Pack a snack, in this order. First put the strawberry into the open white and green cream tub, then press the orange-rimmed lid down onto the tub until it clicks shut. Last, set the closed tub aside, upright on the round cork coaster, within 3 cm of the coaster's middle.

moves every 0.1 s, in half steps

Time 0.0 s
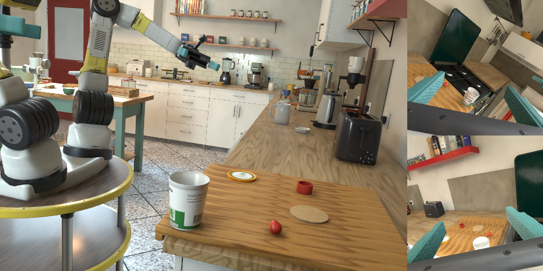C513 R424495405597507523524496403110e324477469 L498504545525507403409469474110e402467594

R497500500500500500460 L497500500
R512508502500500503460 L504510495503498503500
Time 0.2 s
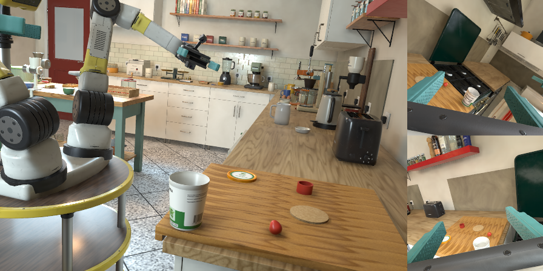C513 R425496405597507523524496403110e324477469 L498505544525507403409469474110e402467594

R532522505499500507460 L513526487509492505500
R556538510497498513500 L526544478516486508500
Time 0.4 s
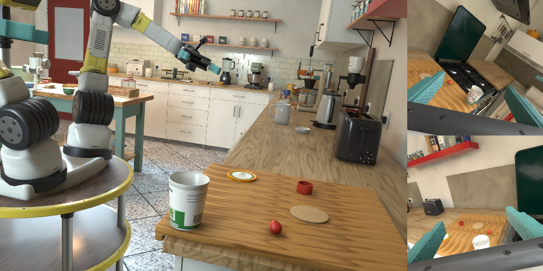C513 R430499406597511523524496403104e326476469 L501509543529512405411468469110e402465592

R574550511494498516500 L534558471521482512500
R584556512495500519460 L538566469524482515500
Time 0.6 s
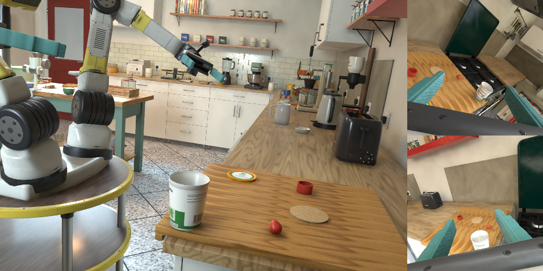C513 R439505407595518524525495403061e330473466 L505516539534522409415466460110e404463587

R585558513495500522472 L538568469527480514500
R585558513495500522500 L538568469527480514500
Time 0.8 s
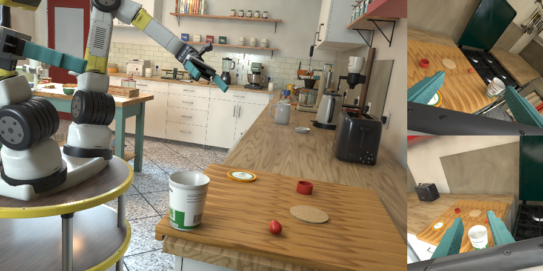C513 R449511409593527524526496403044e337469464 L510523536539533414420466450110e405462583

R584558512495500519500 L537566471525480513500
R584558515495500519500 L535566470525480513500
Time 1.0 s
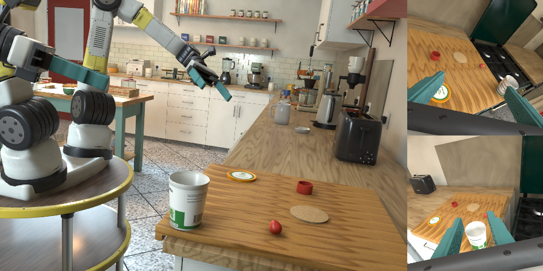C513 R458518410591534524526496404044e344466460 L514531532543543421426467442110e407460579

R582556513495500519500 L536566472525478513500
R582556513495500519500 L536566472525478513500
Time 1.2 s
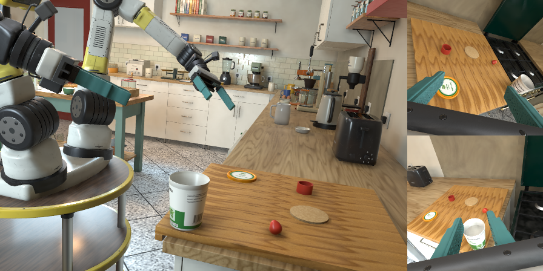C513 R468524412588541523527496404044e352463458 L518539529547553429433469433110e409459576

R582558513495500519500 L536566472527480514500
R584556515495500519500 L536566472527480514500
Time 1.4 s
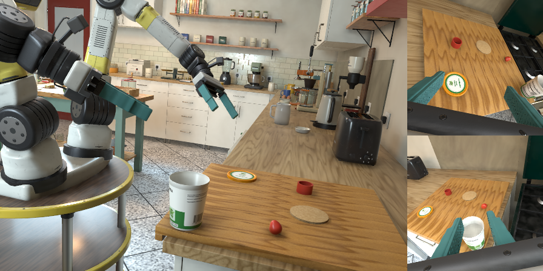C513 R478531413585548523528496404044e362460455 L523546526548562439440473425110e413458572

R584556512495500519500 L536566472525480513500
R584556512495500519500 L533566473525480513500
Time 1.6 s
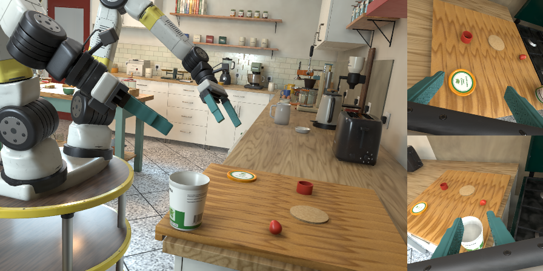C513 R487538415581555522528497404044e373458453 L527554522549570449447477418110e418458565

R582556513495500519500 L533564473525480513500
R582554513495500519500 L533562473525480513500
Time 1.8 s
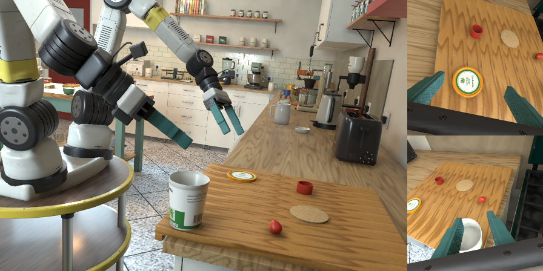C513 R497544416576561521529497404044e385458452 L531561519549578460455483413110e424458558

R582554513495498519500 L533564473525480513500e557510389
R582556513493498521500 L533562473525480513500e556520370
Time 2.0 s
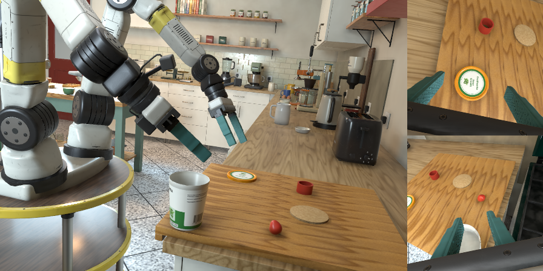C513 R506550417571567521530498405044e397458452 L535568516547584471462489408110e431458547

R582556513495500519500 L530560473524480515500
R582554513495500519500e615526517 L524550481520482511500
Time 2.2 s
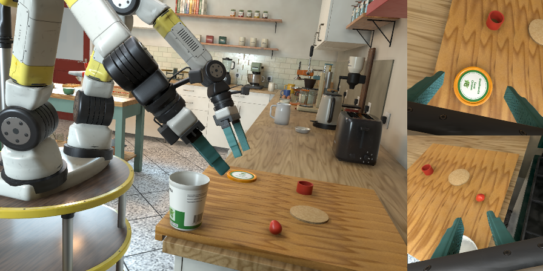C513 R516557419565573520531498405044e409461452 L538575513544588482469496405110e436462532

R582554513495500519500 L517534486515488507500
R583554516495500519500 L508518494507494504500
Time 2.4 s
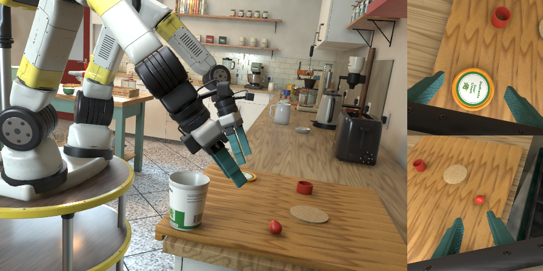C513 R525563420559578519531499405044e422464455 L540578512542590488473500404110e439465521

R581554515495500519500
R579552514495500519500
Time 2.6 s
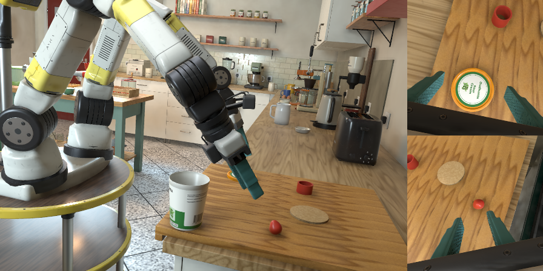C513 R535569422553583517531500405044e434469457 L540579512542590488473500404110e439466520

R578550512493500518500
R564542511496500515500
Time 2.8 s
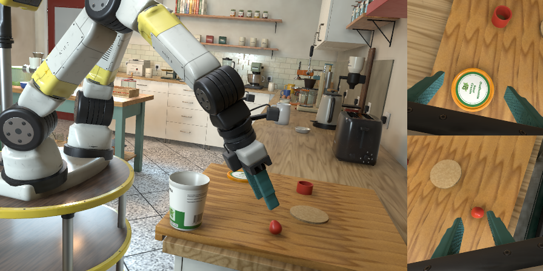C513 R543575423547587516532500405044e445476460 L540579512542590488473500404110e439466520

R545530508498500509500
R523514503497500503500
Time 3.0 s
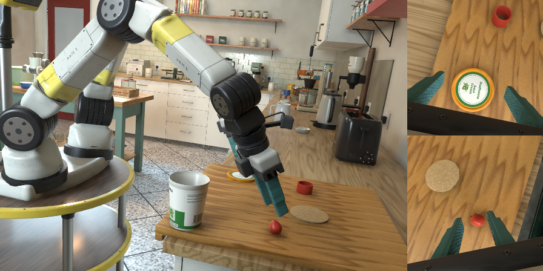C513 R547578424544589515532500405044e451481461 L540579512542590488473500404110e439466520

hold
R497498500500500500500
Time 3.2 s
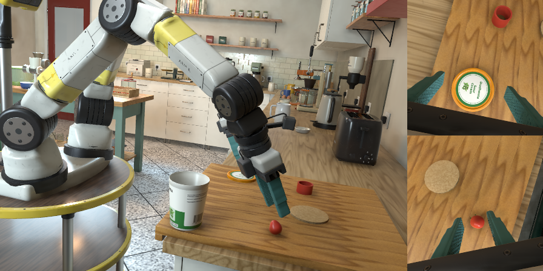C513 R548578424544589515532500405044e452482461 L540579512542590488473500404110e439466520

hold
hold
R500498500
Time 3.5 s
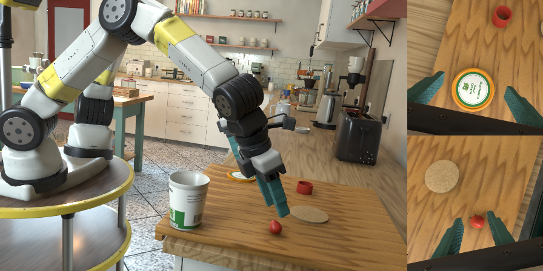C513 R548578424544589515532500405044e452482461 L540579512542590488473500404110e439466520

hold
L497498500
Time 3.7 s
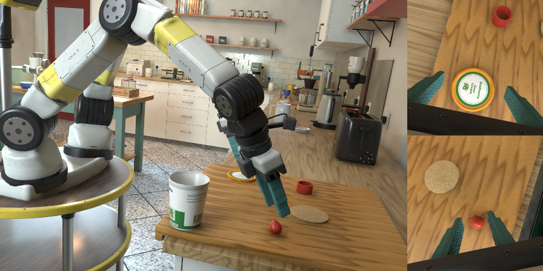C513 R548578424544589515532500405044e452482461 L540579512542590488473500404110e439466520

hold
hold
R499520502
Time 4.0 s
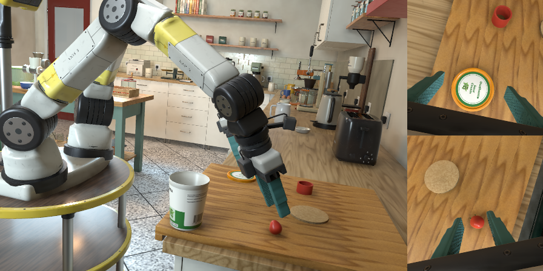C513 R548578424544589515532500405044e452482461 L540579512542590488473500404110e439466520

R502542501
R503546503
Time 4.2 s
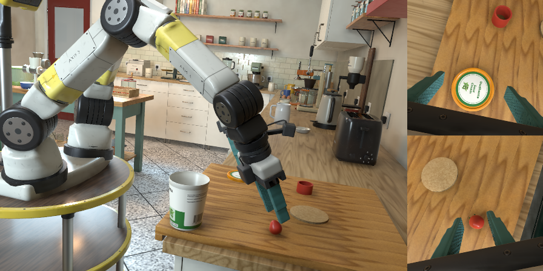C513 R548583424544589515532500405044e454484460 L540579512542590488473500404110e439466520

R500540503498500499497
R497532503498500499496
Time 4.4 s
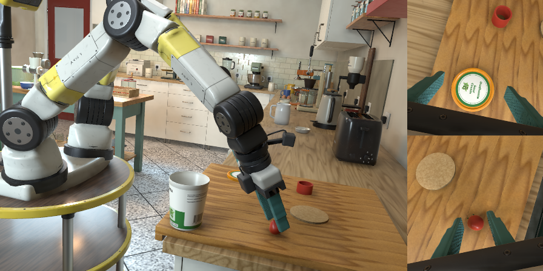C513 R549588424544589515532500405044e456486460 L540579512542590488473500404110e439466520

R499522502
R497512500
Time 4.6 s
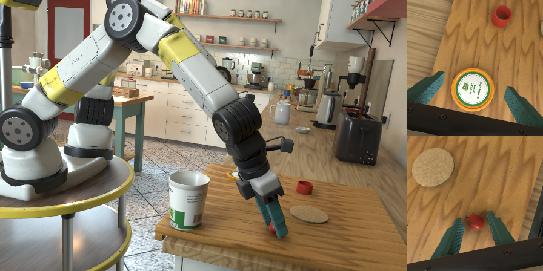C513 R549591424544589514532500405044e456486459 L540579512542590488473500404110e439466520

hold
R499498502500500500497
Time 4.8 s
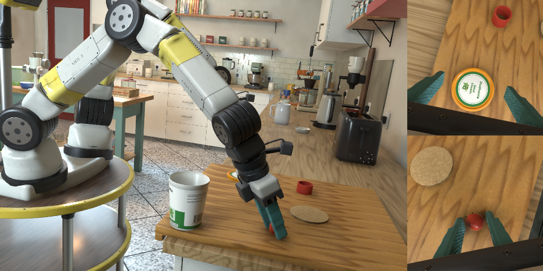C513 R549591424544589514532499405040e456487459 L540579512542590488473500404110e439466520

hold
R499498502500500500497
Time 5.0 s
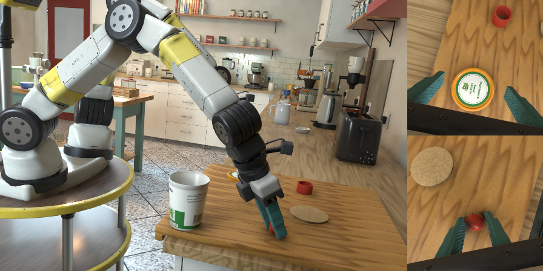C513 R549591424544589514532500405037e457487459 L540579512542590488473500404110e439466520

hold
R497498500500500500497
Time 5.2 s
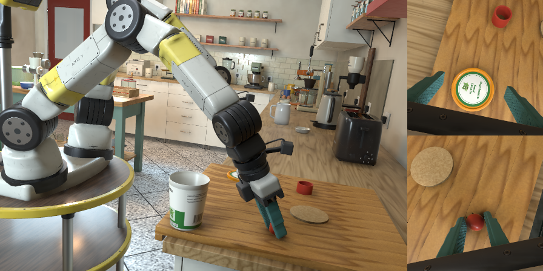C513 R549591424544589514532500405034e457487459 L540579512542590488473500404110e439466520

hold
R497498500500500500497
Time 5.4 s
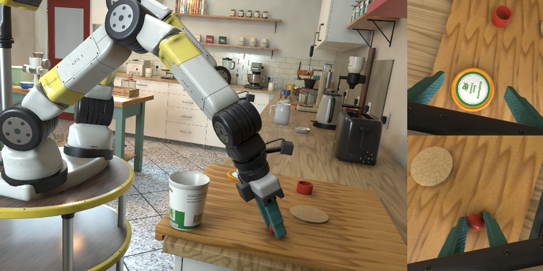C513 R549591424544589515532500405031e457487459 L540579512542590488473500404110e439466520

hold
hold
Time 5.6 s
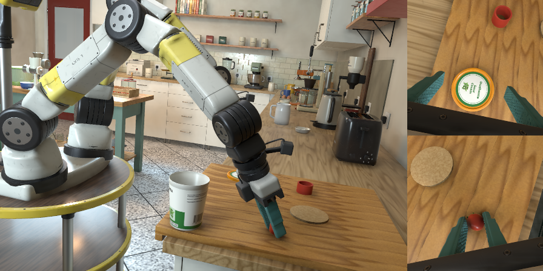C513 R549591424544589515532500405030e457487459 L540579512542590488473500404110e439466520

R499498502
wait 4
R496496502
hold
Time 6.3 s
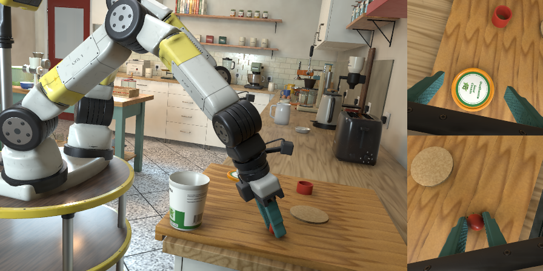C513 R549591424544589515532500405030e456487459 L540579512542590488473500404110e439466520

hold
hold
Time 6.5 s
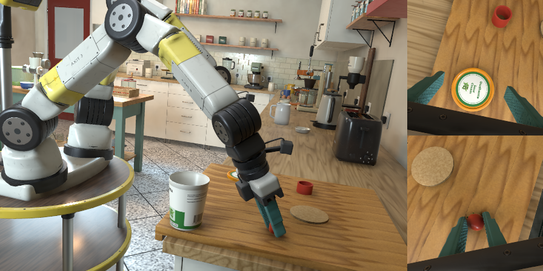C513 R548591424544589515532500405030e456486459 L540579512542590488473500404110e439466520

R494476501500502500500 L498520499
R486454501500506503500 L498540499
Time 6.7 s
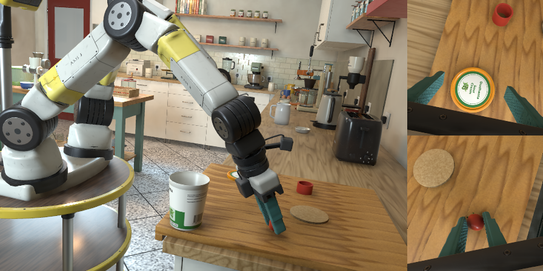C513 R548587424544589514531500405030e456486460 L540582511542590488473500404110e440466520

R465438502499510504500 L498546499
R445430507499512507500e460458537 L498540499500500500500
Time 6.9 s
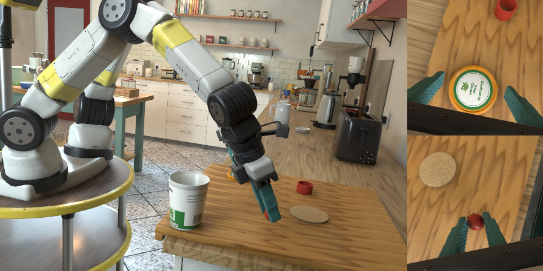C513 R543581424543590512527500404030e452481462 L540587511542590488474500404110e443467520

R435426506498514509500 L497532500
R432428507498512509500 L497524500500500500474
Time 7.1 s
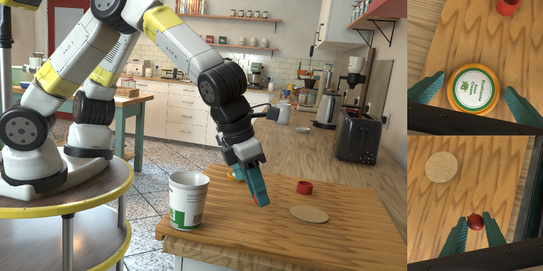C513 R536573425541591509522500402030e446476467 L540590511542590489474500404110e446469520

R427434504498512509500 L499512502
R418442505498514509500
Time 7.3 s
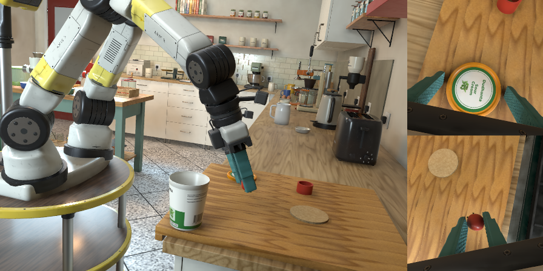C513 R528566425538592507517500401030e438471469 L540592511542590489473500404110e447469520

R413454508500514510500
R408466507500514510500
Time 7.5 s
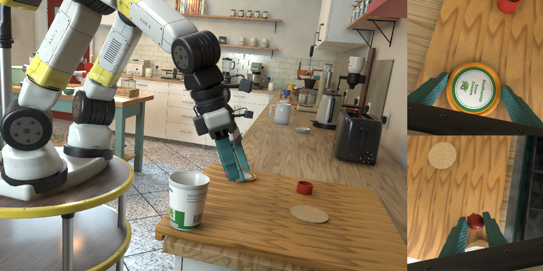C513 R518561426536593505511500401030e430466471 L540591511542590488473500404097e447469520

R406478508498514509500
R408488507499512507500
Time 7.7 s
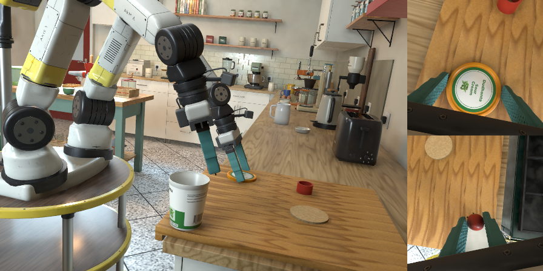C513 R508559427534594502506500400030e421462472 L540591511542590488473500404097e447469520

R428496506499510507500
R452500505
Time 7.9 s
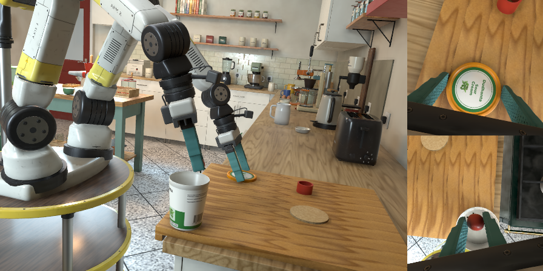C513 R502559427532595501503500400030e413459471 L540591511542590488473500404097e447469520

R476498504499502504500
hold
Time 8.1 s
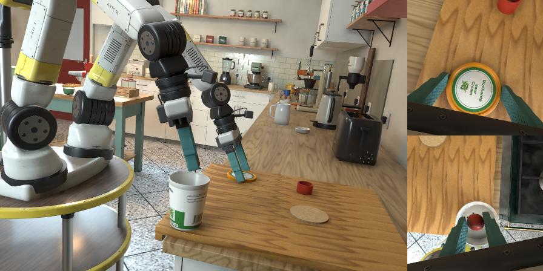C513 R500559427531595501502500400030e411459471 L540591511542590488473500404097e447469520

hold
hold
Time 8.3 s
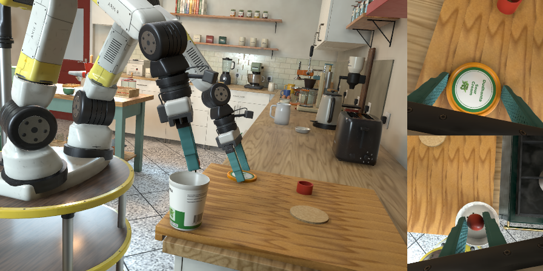C513 R500559427531595501502500400030e411459472 L540591511542590488473500404097e447469520

R497518500 L497476500
R499538502 L497450500
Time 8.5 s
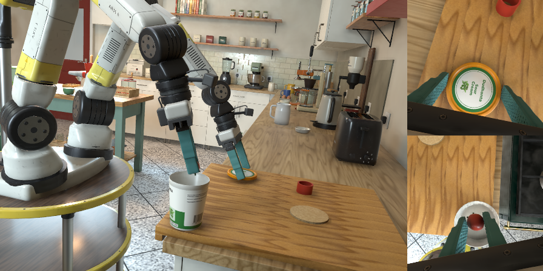C513 R500562427531595501502500400030e412459472 L540588511542590488473500404097e446469520

R499552502 L498428499
R499558502 L500416500
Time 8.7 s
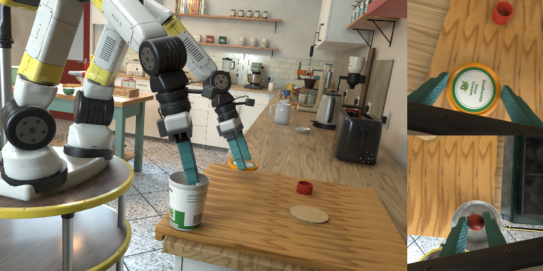C513 R500568427530595501502500400030e416460472 L540579511542590488473500404097e441467519

R497552500 L499410502
R496542502 L499414502
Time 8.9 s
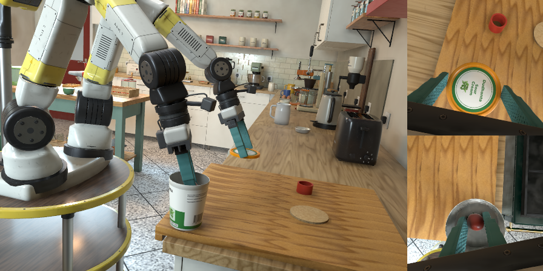C513 R500574427530595501502500400030e419461471 L540570511542590488473500404097e436465519

R497530503 L497434500
R499522502498502499507 L499456502
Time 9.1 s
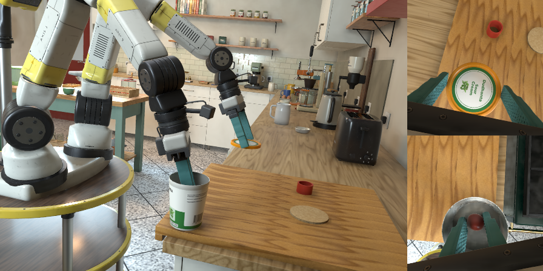C513 R500577427531595501502500400030e421462471 L540563511542590488473500404097e432464519

R499510502 L499478502
L499492502
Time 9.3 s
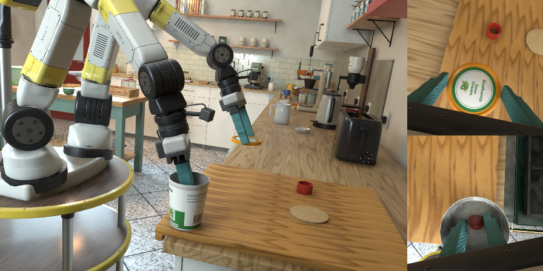C513 R500578427531595500502499400030e422462471 L540562511542590488474500404097e431463519

hold
R497498500
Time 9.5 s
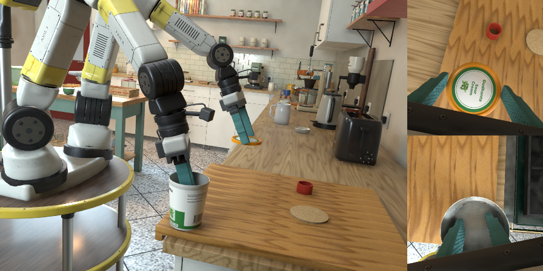C513 R500578427531595500502499400037e422462471 L540561511542590488474500404097e431463519

hold
hold
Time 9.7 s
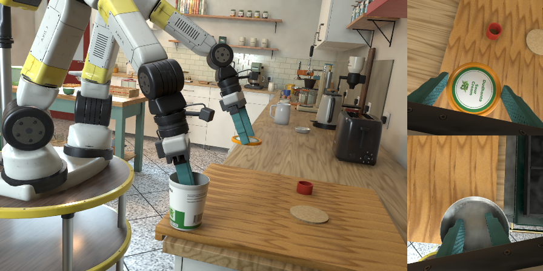C513 R500578427531595500502499400037e422462471 L540562511542590488473500404097e431463519

hold
hold
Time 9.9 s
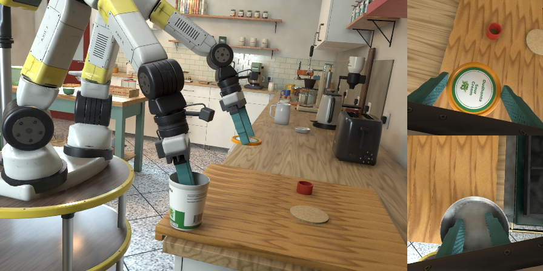C513 R500578427531595500502499400037e422462471 L540562511542590488473500404097e431463519

R499474502 L488498480500510500500
R499446502 L479496459500520500500
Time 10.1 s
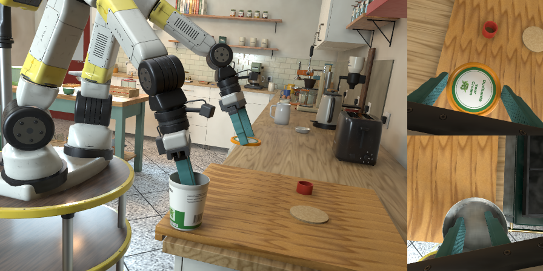C513 R500575427531595500502499400037e421462471 L539562508541590486468500405097e431463520

R497422500 L469494443500528500500
R493410496 L463494431500534500500
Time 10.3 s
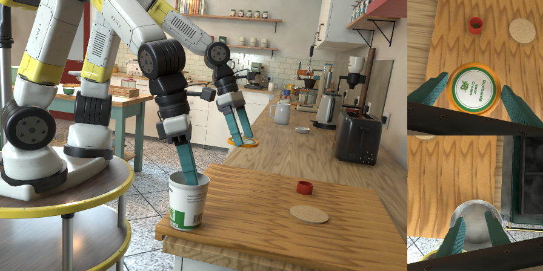C513 R500565427531595500502499400037e416460472 L536561501539590482458500409097e429462521

R476424472501504498500 L461494424498536499500
R458446447501510496540 L460494423498538499500
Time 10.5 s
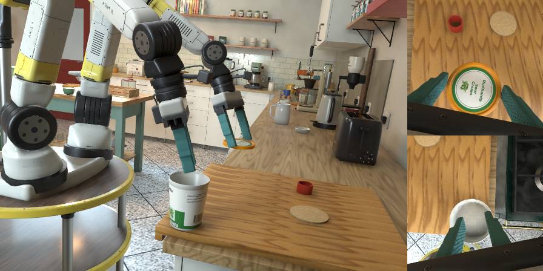C513 R497558423532595500499500400037e410458470 L531561492537590476445500416097e428461523

R443466430499512494540e449490468 L460494423499538502500
R437476425499514494540e450494464 L460494423499536502500
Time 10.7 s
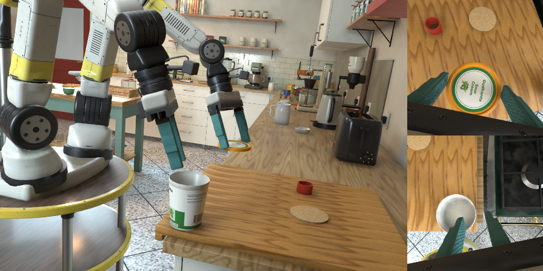C513 R490555414534594498494500400042e403457466 L527560484532590472434500425097e428461524

R437482425499514494540e448496462 L461494424498536499500
R436482424499514494540e467498483 L459494424498538499500
